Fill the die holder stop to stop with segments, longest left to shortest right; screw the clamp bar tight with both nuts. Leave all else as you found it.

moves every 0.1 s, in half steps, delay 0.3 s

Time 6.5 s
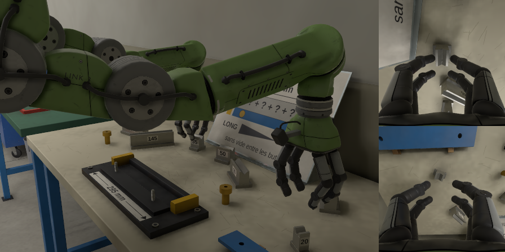C516 R553580410500600500444500583041t518471646i518528647m482528647r482472647e480527385 L502597549500600500436500423023t518520645i518481645m482482644r482517644e444527498

Lm500504501r500496501
hold
L498500500t500491497i500512496m500509496r500491496
Lt500480493i500526490m500522489r500478489
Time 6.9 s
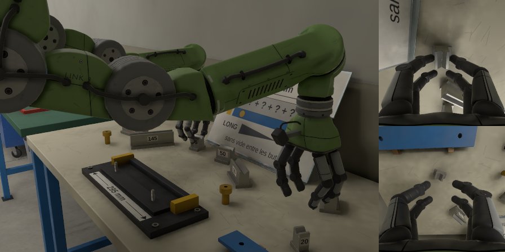C516 R553580410500600500444500583041t518471646i518528647m482528647r482472647e480527385 L502599548500600500436500423030t518523647i518477647m482484646r482516646e444528498

Lt500496500i500503500m500500501r500500501
Lt500497499i500505499m500501501r500499501
Lt500488495i500518493m500513494r500487494
Lt500478490i500531485m500526484r500474484
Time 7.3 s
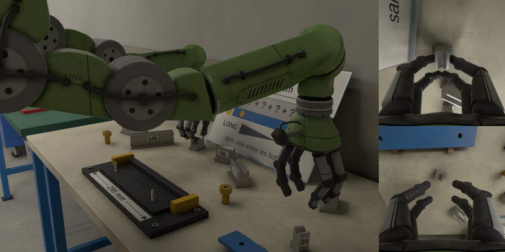C516 R553580410500600500444500583041t518471646i518528647m482528647r482472647e480527385 L502599548500600500436500423021t518519646i518482645m482494643r482506643e444528498

Lt500478489i500533483m500526483r500474483
L496496498t500477490i500533483m500526484r500474484
hold
hold
hold
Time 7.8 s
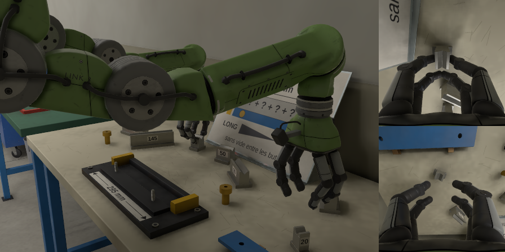C516 R553580410500600500444500583041t518471646i518528647m482528647r482472647e480527385 L502599548500600500436500423020t518518645i518482645m482495643r482505643e444528498

L498474498
L498450498
L498430498
L497422490
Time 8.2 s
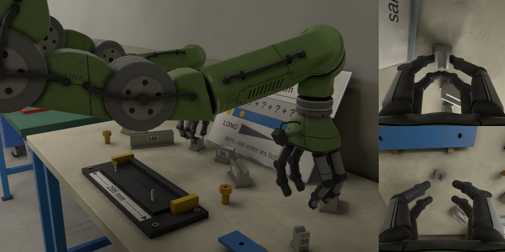C516 R553580410500600500444500583041t518471646i518528647m482528647r482472647e480527385 L502599548499600500436500423019t518518646i518482645m482495643r482505643e444528498

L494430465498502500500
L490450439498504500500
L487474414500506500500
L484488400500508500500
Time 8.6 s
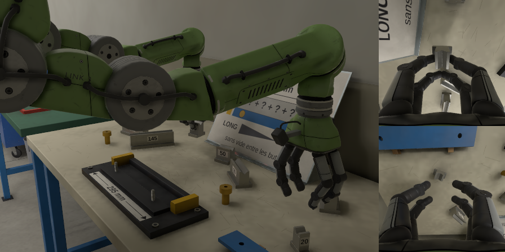C516 R553580410500600500444500583041t518471646i518528647m482528647r482472647e480527385 L502585547500600501436501424019t518518646i518482645m482495643r482505643e443526497

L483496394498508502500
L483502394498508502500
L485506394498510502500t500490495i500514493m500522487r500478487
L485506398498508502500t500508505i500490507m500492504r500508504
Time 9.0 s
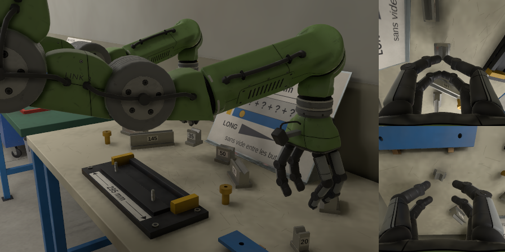C516 R553580410500600500444500583041t518471646i518528647m482528647r482472647e480527385 L499580529501600501432502427000t518507642i518497640m482495643r482505643e437529486

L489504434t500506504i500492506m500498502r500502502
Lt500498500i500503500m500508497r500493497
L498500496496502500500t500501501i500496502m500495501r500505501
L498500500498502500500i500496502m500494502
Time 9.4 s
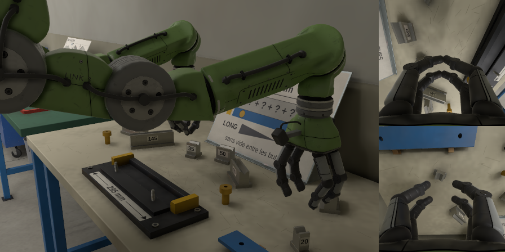C516 R553580410500600500444500583041t518471646i518528647m482528647r482472647e480527385 L496581508500600501428501431000t518510644i518494643m482493645r482507645e429532474

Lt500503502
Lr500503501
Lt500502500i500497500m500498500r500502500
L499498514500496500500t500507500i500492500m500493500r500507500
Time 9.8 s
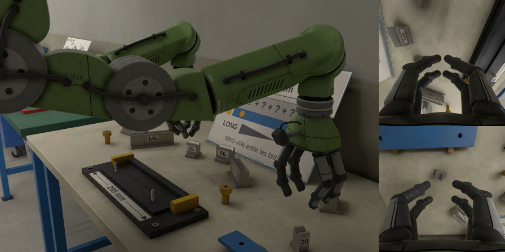C516 R553580410500600500444500583041t518471646i518528647m482528647r482472647e480527385 L496581507500600500427500431006t518512646i518489646m482489646r482511646e428532473

L502498536500492500500t500512500i500487500m500487500r500513500
L507500563500486500500t500515500i500484500m500484500r500516500
L509502583500480500500
L509508587500480498500t500506500r500507500
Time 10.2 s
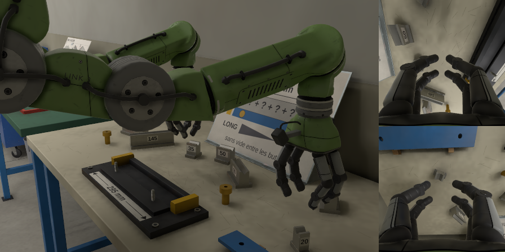C516 R553580410500600500444500583041t518471646i518528647m482528647r482472647e480527385 L496581509500600500429500430017t518517646i518484646m482484647r482516646e428532473

L508518577500486498500
L504524557502492498500
L502522538
L500516520
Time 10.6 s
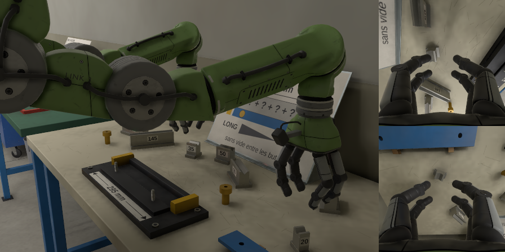C516 R553580410500600500444500583041t518471646i518528647m482528647r482472647e480527385 L498582524500600500437499422042t518529646i518471646m482471647r482529646e434529482

hold
L498500500500500500500
hold
hold
